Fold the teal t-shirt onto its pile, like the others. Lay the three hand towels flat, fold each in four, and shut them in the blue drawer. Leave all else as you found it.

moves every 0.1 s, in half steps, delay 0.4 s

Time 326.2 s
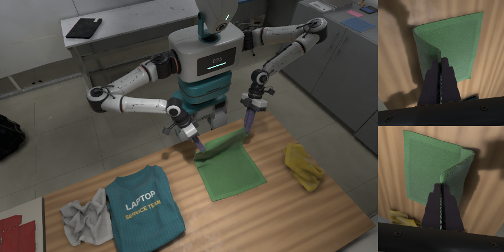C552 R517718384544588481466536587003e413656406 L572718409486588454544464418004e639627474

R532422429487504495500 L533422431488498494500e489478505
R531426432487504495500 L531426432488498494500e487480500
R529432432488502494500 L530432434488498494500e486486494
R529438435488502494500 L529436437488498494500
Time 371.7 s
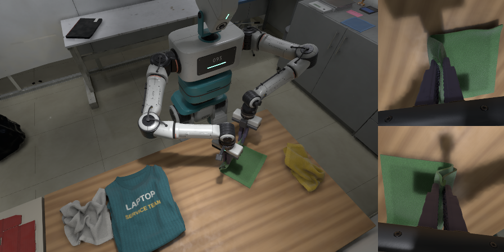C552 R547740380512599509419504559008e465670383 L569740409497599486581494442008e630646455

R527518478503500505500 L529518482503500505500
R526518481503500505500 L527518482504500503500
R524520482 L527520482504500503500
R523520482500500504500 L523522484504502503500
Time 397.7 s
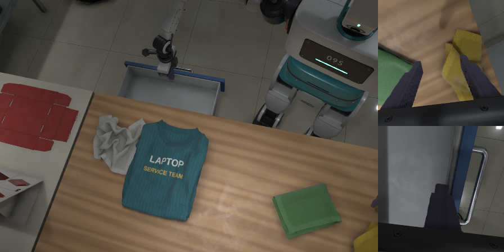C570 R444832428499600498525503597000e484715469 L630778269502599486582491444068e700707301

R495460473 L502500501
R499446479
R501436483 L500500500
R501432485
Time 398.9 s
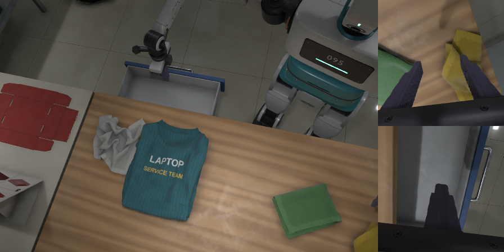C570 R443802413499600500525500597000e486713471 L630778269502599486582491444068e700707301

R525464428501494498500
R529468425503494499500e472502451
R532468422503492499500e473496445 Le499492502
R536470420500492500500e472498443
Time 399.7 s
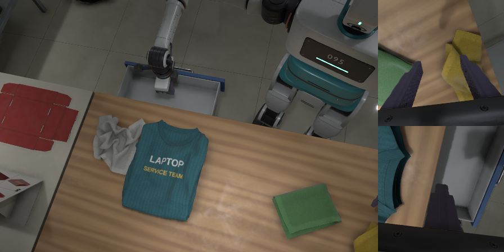C570 R453786384500600502515498599000e477715456 L630779269502599486582491444068e700706301

R540492435500494500510
R542496440498494499507
R542500443496494498509
R544502443496494498500
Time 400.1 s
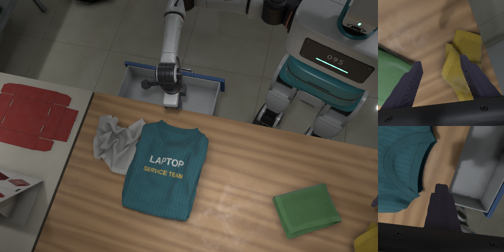C570 R461782368500600502510497599000e472715442 L630778269502599486582491444068e700707301

R546502444496494498500
R550502446496494500500
R552502447496494500507e501496452
R552502445496494498500
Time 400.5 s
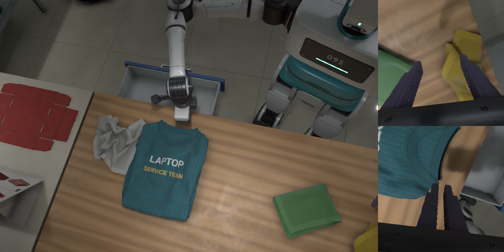C570 R471781354501600501506499600010e470715430 L630778269502599486582491444068e700707301

R552502445496494498504
R555504449496494500500
R557504449496494500504
R559504450496494498500
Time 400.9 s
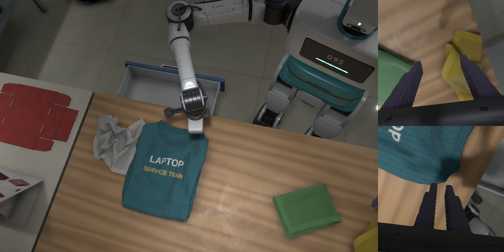C570 R483781341501600499501501600015e470715416 L630778269502599486582491444068e700706301

R560504453496496498503
R559504455496496500500
R560504457496494500504
R561504460496494498500e517496455
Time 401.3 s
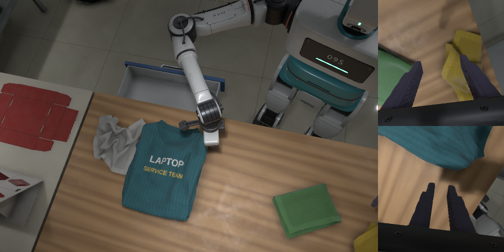C570 R494782331501600496497504600023e471715407 L630778269502599486582491444068e700706301

R562504463495494497503
R563504465494494499500
R563506465496494500500
R563510465496496500500 L500500500
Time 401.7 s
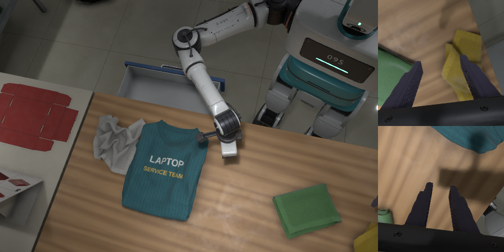C570 R507783321502600494493506600030e475717395 L630778269502599486582491444068e700706301

R563512465494496499505
R565514466494496499500
R566516467496496500503
R566518467496496498500
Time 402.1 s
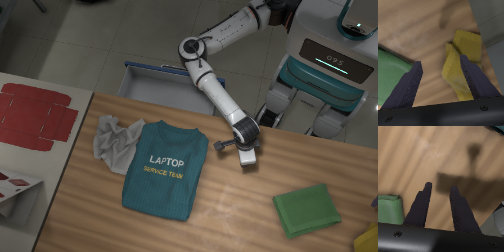C570 R521784313503600491488509599033e480717385 L630778269502599486582491444068e700707301

R565520469494494499503
R567522470494494499500
R569522471494496499503
R569524471496496500500
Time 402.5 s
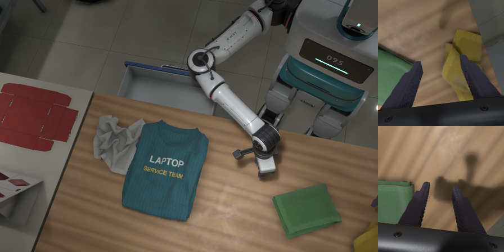C570 R537788305503599487485513598041e489719373 L630778269502599486582491444068e700707301

R571526471496496500500
R572526474494496499500
R571526476494494499505
R573526477495494497500
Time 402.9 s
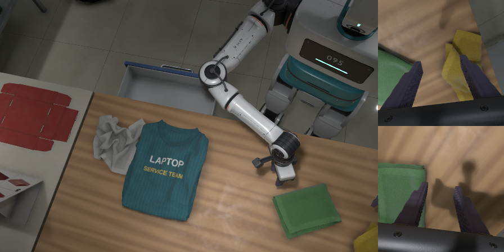C570 R550793299504599484482517597047e495722366 L630778269502599486582491444068e700707301

R569526480496496498500
R544516487496498500500
hold
hold
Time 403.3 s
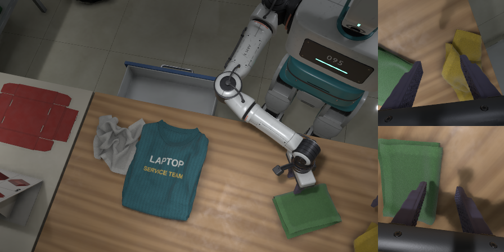C570 R566799294505598481478520596052e506726358 L630778269502599486582491444068e700707301

hold
R502524490498502499500
R505546480496502498500
R506548483496502500500
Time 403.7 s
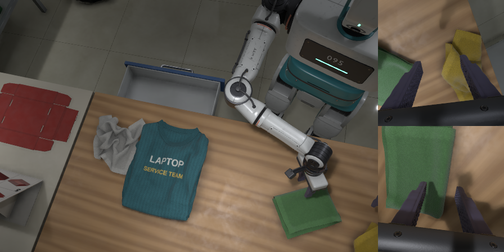C570 R574801292505598479477522595052e514728355 L630778269502599486582491444068e700707301

R503540488494502499500
R503532495
R499526497496500498500
R500520500
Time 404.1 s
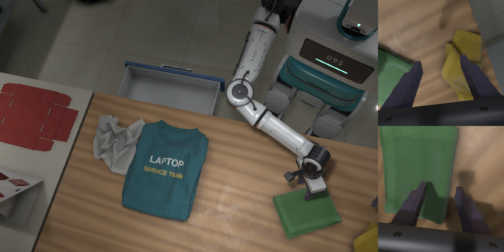C570 R575808289506597477478523595052e515731355 L630778269502599486582491444068e700707301

R500514500
R500506500
R500502500
hold
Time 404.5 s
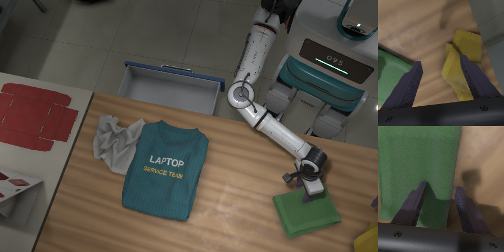C570 R575814288506596474479527594052e516735355 L630778269502599486582491444068e700707301

hold
R500500500496500500494
R501500498493500501488
R502500496494500499500
R501500494492502498490
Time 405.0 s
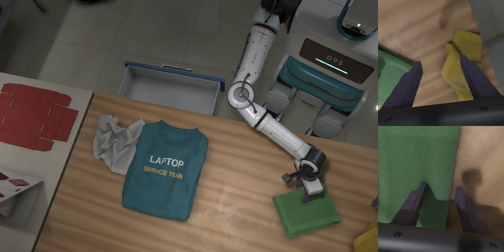C570 R575816288506596474479527594052e516736356 L630778269502599486582491444068e700707301

R501500494490502498500
R501500494490500498492
R502500492488500497500e490498506
R502500492486500498494
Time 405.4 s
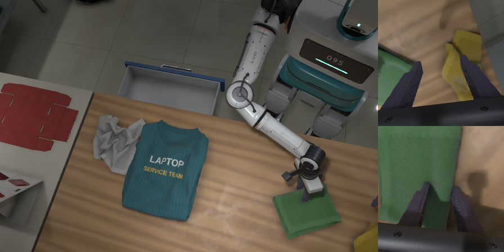C570 R575816287506595469479531593034e515736356 L630778269502599486582491444068e700707301

R501500494484500497500
R503500495482500496492
R502500492486500496500
R503502495492500498491
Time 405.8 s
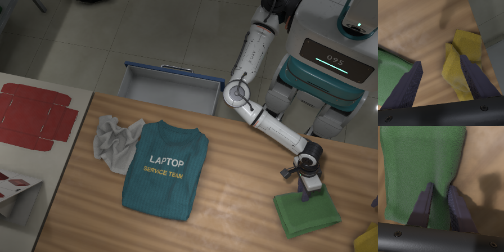C570 R575815286508592461481540590022e513737357 L630778269502599486582491444068e700707301

R503502495
R502500496498500499492
R499500497500498500492
R499500497500500500492
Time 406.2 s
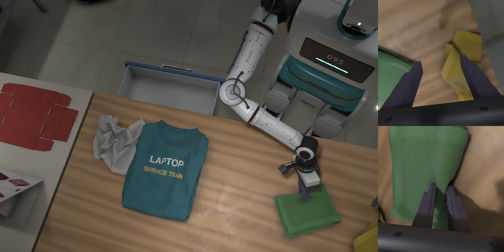C570 R576815284510587451482550585016e510739360 L630778269502599486582491444068e700706301

hold
hold
hold
R502484496
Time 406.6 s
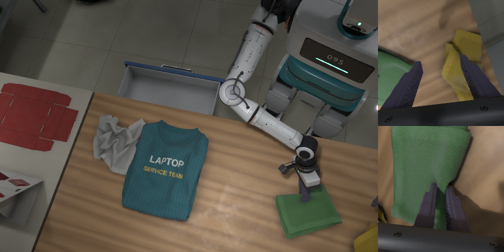C570 R576815284511586450481551584015e510739360 L630778269502599486582491444068e700706301

R501468494502498501500
R500460491
R500456491501500498500
R500454491
R499448488500500500500e497466492
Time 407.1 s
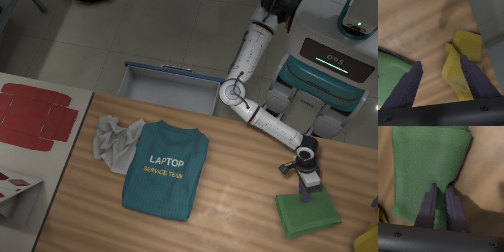C570 R576814283510586450482551584014e510739360 L630778269502599486582491444068e700706301

R497442488e498460490
R497436488500502500500
R495430487500504500500
R494426484500504500500
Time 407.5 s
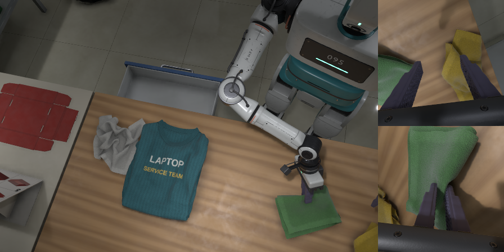C570 R576805281511587451482550585014e509734359 L630778269502599486582491444068e700706301

R494430489
R493438492500504500500
R485446499500506500500
R475450506500508500500
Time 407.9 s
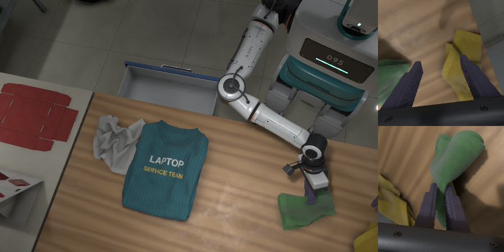C570 R575791279510587451482550585014e509725357 L630778269502599486582491444068e700707301

R460456514500508500500
R448458522500508500500e459474525
R437464526500508500500e453476533
R432468528500508500500e451480539
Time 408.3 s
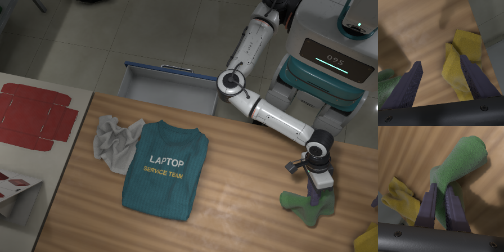C570 R572776277508587451485550586014e507717357 L630778269502599486582491444068e700707301

R430476531500508500500
R432482532502508501500
R435486534502508501500
R437490535500510500500
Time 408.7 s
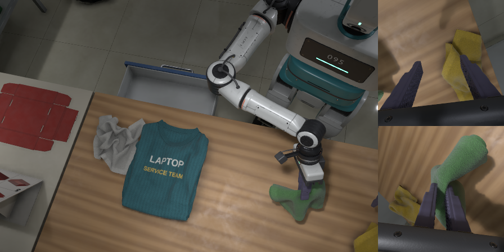C570 R562767281506587450490550586014e500713362 L630778269502599486582491444068e700706301

R436494538500510500500
R436494543500510500500
R436494547500510500500e460496561
R434496551502510501500e464496563
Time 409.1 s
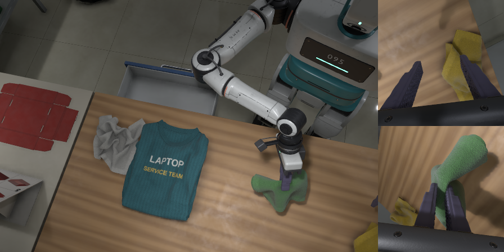C570 R547763288503587450495550587014e490711372 L630778269502599486582491444068e700706301

R433496553502508501500e466496568
R432496556500508500500e470498574
R430498560501510498500e470500583
R435500558503510499500
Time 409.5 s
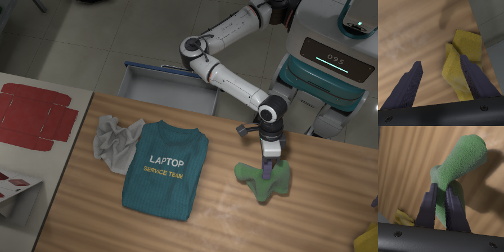C570 R533762298499586450502550586014e480711384 L630778269502599486582491444068e700706301

R461498537
hold
hold
R501500498
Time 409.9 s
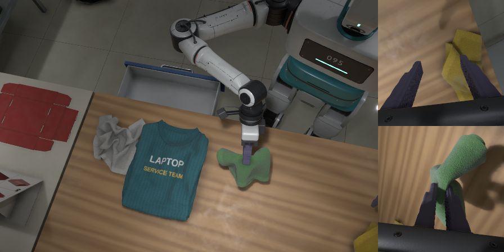C570 R518761310496587450508550586014e473711401 L630778269501599486582491444068e700707301

hold
hold
hold
hold
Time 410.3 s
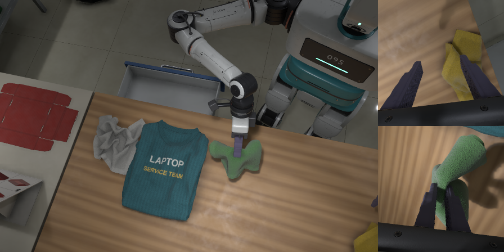C570 R513761315495587451510549586014e471711407 L630778269502599486582491444068e700706301

hold
hold
hold
hold
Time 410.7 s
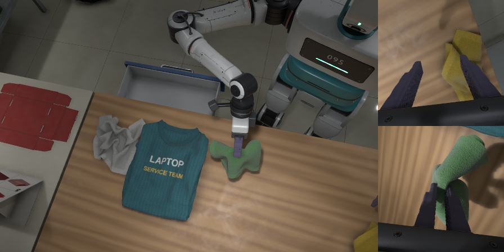C570 R513761315495587451510549586014e471711407 L630778269502599486582491444068e700706301

hold
hold
hold
hold
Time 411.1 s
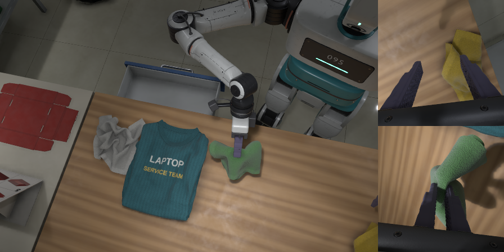C570 R513761315495587451510549586014e471711407 L630778269502599486582491444068e700706301

hold
hold
hold
hold
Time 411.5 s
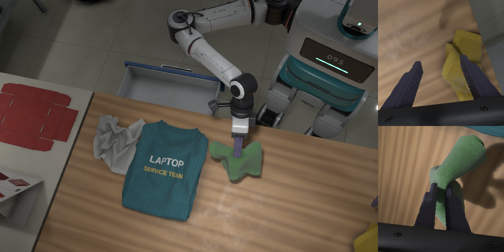C570 R513761315495587451510549586014e471711407 L630778269502599486582491444068e700706301

hold
hold
hold
hold
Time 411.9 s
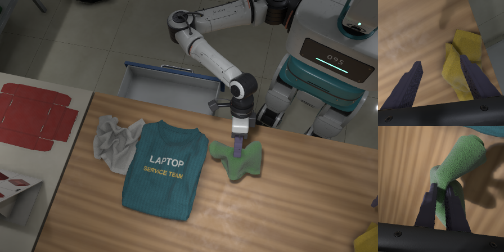C570 R513761315495587451510549586014e471711407 L630778269502599486582491444068e700706301

hold
hold
hold
hold
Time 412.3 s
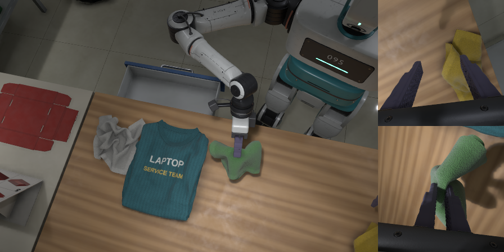C570 R513761315495587451510549586014e471711407 L630778269502599486582491444068e700706301

hold
hold
R476494524500510500500
R452488550500520500500
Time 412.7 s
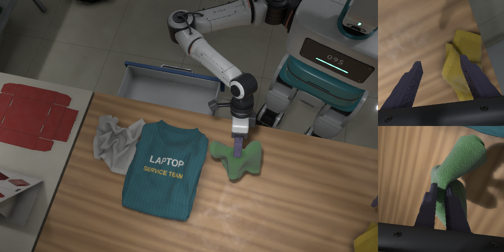C570 R513761315495587451510549586014e471711407 L630778269502599486582491444068e700706301

R443486560503524499500
R444486558505524498500
R447488557504524500500
R446488559503524499500
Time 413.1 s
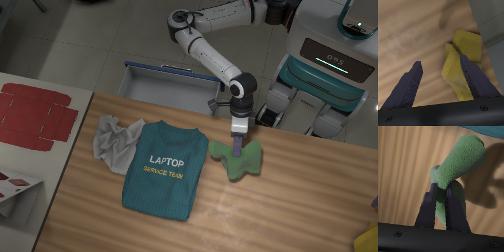C570 R511761316493587451512549586014e471711409 L630779269502599486582491444068e700706301

R446488559503524499500
R449492558504522500500
R449494556504524500500
R449494556504524500500
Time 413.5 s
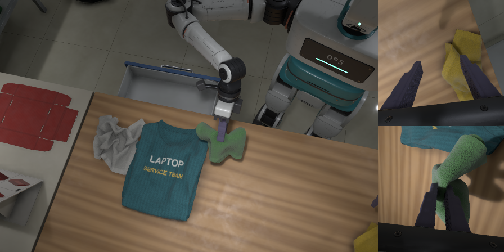C570 R499758329486588455528547583013e470711423 L630778269502599486582491444068e700706301

R449494558503524499500
R450496558503524499500
R451498557505524498500
R452498555505524498500
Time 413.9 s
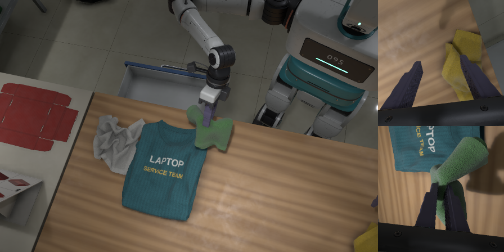C570 R487756342479589460543546578013e471711436 L630778269502599486582491444068e700706301

R454500556503522499500
R455500558503522499500
R457500559502522496500
R457502559502522496500
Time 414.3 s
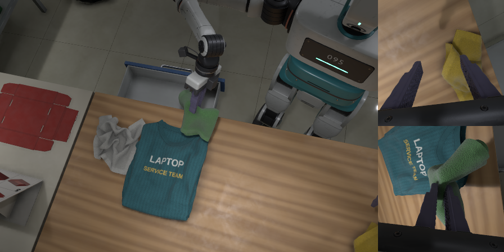C570 R476755355473590466557543570012e473712447 L630778269502599486582491444068e700706301

R458504560504522497500
R458504560503524499500
R458504560501524498500
R460504561502522496500
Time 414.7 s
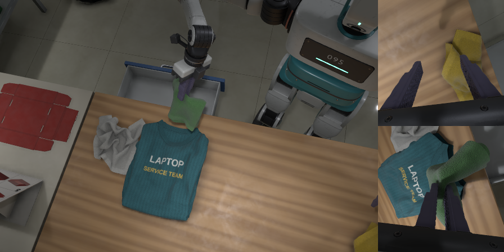C570 R466755367469591473569541560012e477712458 L630778269502599486582491444068e700706301

R459506558504522497500e518508528
R459506554504524497500e514508522
R458506551502524496500e513506519
R458506551501522498500e512502517
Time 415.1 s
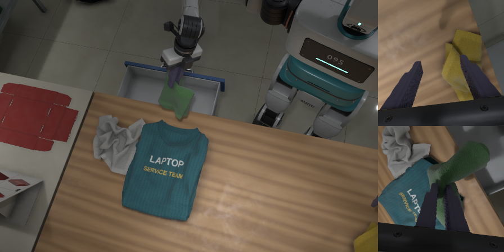C570 R457756380467592479579539548012e483713467 L630778269502599486582491444068e700706301

R456506548503522499500e507502512
R455508543504524497500e502500505
R451512539502522496500e501500503
R447514537501522498500e499500502
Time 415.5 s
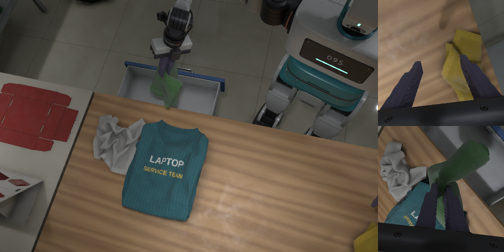C570 R448757393467593486587536534012e487714472 L630778269502599486582491444068e700707301

R445516538501522498500e498500499
R443522537501520498500e495498496
R442526535499520497500e493500492
R446528530499522497500
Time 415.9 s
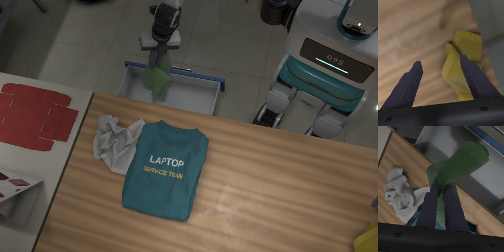C570 R436759403467594494593533518012e488714474 L630778269502599486582491444068e700707301

R455530525501522498500
R463532518501520498500
R472536513501516498500
R478538509500512500500
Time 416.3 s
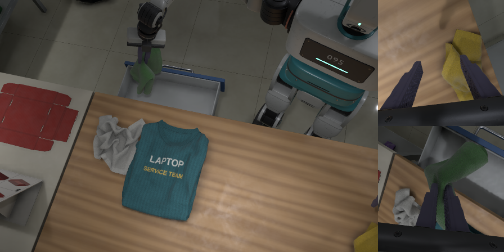C570 R425764410469595498595531505012e487714473 L630778269502599486582491444068e700707301

R481542507500510500500
R484548506498510499500
R489552504499510497500
R495550502499508497500
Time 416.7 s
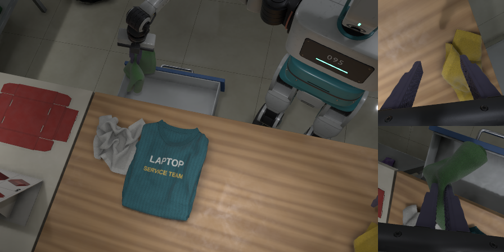C570 R416771415471596503595529492012e484714470 L630778269502599486582491444068e700707301

R497532501500506500500
hold
hold
R500498500
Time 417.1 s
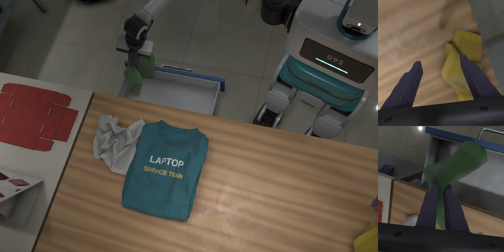C570 R413782416472596505595528485012e483714467 L630778269502599486582491444068e700707301

hold
hold
hold
hold
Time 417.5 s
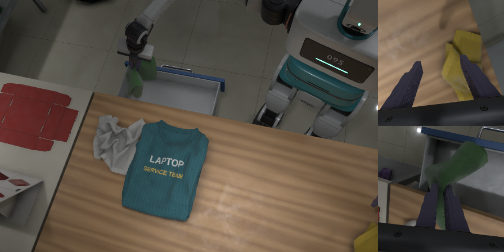C570 R413786416472596506594528483012e482714467 L630778269502599486582491444068e700707301

hold
hold
hold
hold
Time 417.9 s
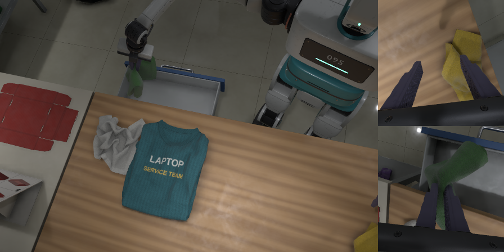C570 R412786416472596506594528483012e483714467 L630778269502599486582491444068e700707301

hold
hold
hold
hold
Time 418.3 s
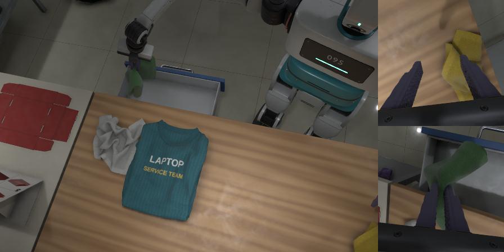C570 R412786416472596506594528483012e483714467 L630778269502599486582491444068e700707301

hold
hold
hold
hold
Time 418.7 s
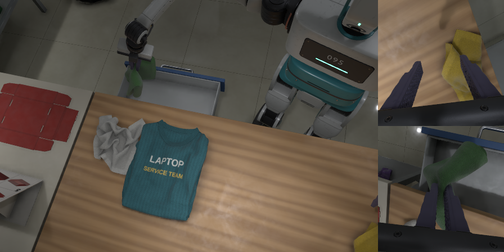C570 R412786416472596506594528483012e483714467 L630778269502599486582491444068e700707301

hold
hold
hold
hold
